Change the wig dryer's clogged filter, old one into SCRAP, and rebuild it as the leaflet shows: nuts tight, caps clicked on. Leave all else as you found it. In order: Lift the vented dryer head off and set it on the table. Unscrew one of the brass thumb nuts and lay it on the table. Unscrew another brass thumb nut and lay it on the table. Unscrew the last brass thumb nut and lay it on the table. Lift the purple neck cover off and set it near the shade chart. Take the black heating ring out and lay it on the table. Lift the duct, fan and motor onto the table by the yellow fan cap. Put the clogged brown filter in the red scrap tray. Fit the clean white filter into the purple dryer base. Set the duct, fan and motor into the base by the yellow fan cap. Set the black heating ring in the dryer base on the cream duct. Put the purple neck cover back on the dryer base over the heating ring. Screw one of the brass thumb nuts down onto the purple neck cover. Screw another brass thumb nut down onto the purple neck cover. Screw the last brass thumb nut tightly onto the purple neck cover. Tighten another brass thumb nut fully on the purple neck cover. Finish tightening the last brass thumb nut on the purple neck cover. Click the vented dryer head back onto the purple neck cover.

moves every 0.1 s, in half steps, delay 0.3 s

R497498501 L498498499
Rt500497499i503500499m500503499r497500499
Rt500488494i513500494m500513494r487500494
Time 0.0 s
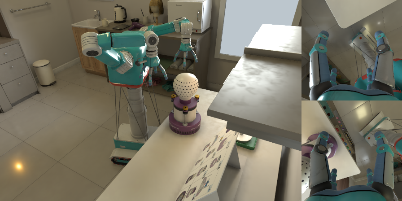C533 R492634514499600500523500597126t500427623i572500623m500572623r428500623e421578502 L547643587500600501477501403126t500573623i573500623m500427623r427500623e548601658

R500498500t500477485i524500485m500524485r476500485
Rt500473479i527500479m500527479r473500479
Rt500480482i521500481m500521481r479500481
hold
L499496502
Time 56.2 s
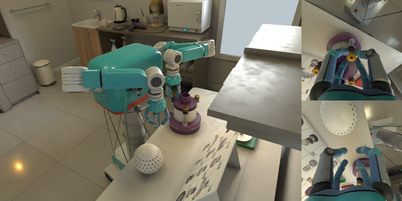C533 R495645430499600500519500598033t500477623i523500623m500523623r476500623e423584424 L518651494501600500422501563020t500516623i516500623m500483622r483500623e570606544

L497496501500384500500e495472507
L497496501499384502500
L499496502499384502500
L497496501500384500500
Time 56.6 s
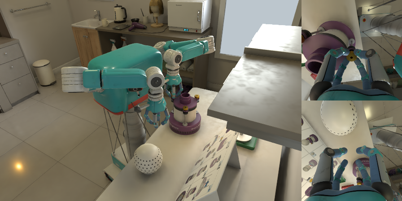C533 R495645430499600500519500598033t500477623i523500623m500523623r476500623e423584424 L518651494501600501402501482020t500516623i516500623m500483622r483500623e569601545

L497496501500382500500
L497494501500384500500e493470508
L497496503501384503500
L497496501499384502500t500490495i487501493m500513494r514501493
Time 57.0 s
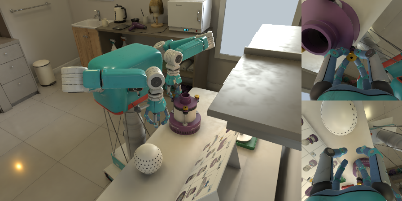C533 R495645430499600500519500598033t500477623i523500623m500523623r476500623e423584424 L518651494500600501451501413020t500516623i516500623m500483622r483500623e568596547

L497494503500384500500t500488494i484501492m500514493r516501492
L497494503500384500500t500487493i483501490m500516491r518501490e486468507
L496494500501384503500i482501490m500517491r519501490
L496494500499384502500i482501490
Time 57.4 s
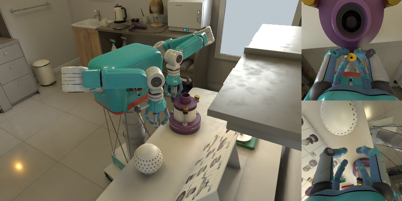C533 R495645430499600500519500598033t500477623i523500623m500523623r476500623e423584424 L518651494500600500534501406019t500516623i516500623m500483622r484500623e566590548

L495494502500386500500i482501490
L495496502500384500500e477462508
L496494500501384503500
L496492500499392502500
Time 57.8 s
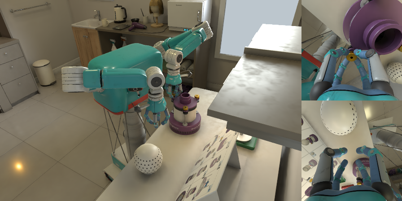C533 R495645430499600500519500598033t500477623i523500623m500523623r476500623e423584424 L518651494500600500594500465019t500516623i516500622m500484622r484500623e563583550

L496490500499434502500
L496490500500476500500
L499494502t500489494i485501492m500514493r516501491
Lt500491495i488501494m500511494r513501493
